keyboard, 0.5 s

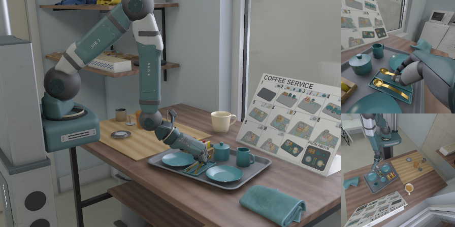R 95 547 1226, 36 83 42, 78 -2 -63, 0, tips 16 37 124, 16 56 125, 6 44 69. Base. Camera 586, -1 29 96, 100 2 0

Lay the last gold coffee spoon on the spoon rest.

> d3 f8 w4
